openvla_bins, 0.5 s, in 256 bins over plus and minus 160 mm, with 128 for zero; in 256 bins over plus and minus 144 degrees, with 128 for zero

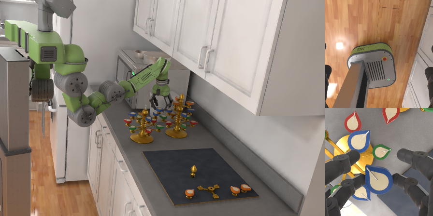R -9 -5 1979, -3 83 56, 92 24 -31, 45, tips 18 -31 146, 18 31 147, -18 24 146, -18 -24 146. L -785 -29 2269, -13 93 35, 91 -2 41, 126, tips 18 74 147, 18 -74 147, -18 -74 147, -18 74 147. Base. Camera 893, 13 -93 -35

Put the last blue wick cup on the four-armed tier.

62 106 189 128 125 127 92 128 128 128 128 128 128 128 128 128 128 128 128 128 128 128 128 128 128 255 128 128 128 128 128 128 128 128 128 128 128 128 128 128 128
